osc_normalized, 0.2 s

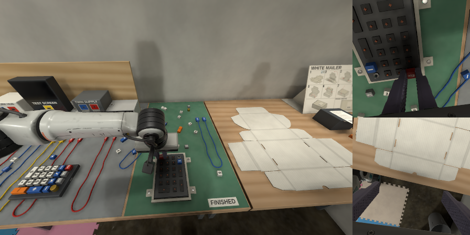R 257 -561 271, 0 0 -100, 0 -100 0, 128. L 441 9 43, 29 -2 -96, 9 100 0, 17. Base. Head -8 39. Camera 155 -12 475, 77 -11 -63, -14 -99 0

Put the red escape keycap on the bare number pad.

[0.000, 0.000, 0.000, 0.000, 0.000, 0.000, -1.00, 0.006, -0.002, -0.015, -0.014, 0.003, 0.000, 0.57, 0.000, 0.000, 0.000, 0.000, 0.000]
